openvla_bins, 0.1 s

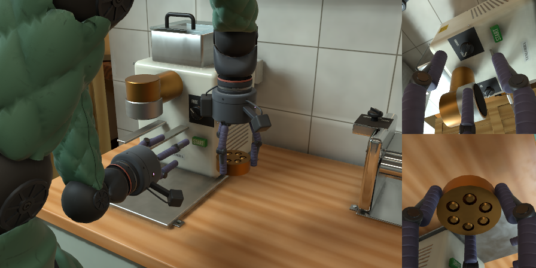R 63 53 819, 1 93 38, -53 32 -78, 66. L -60 31 869, 52 -31 80, 4 94 34, 57. Camera 538, -1 -92 -38

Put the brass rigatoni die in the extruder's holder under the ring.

117 123 142 128 128 128 142 128 128 128 128 128 128 144
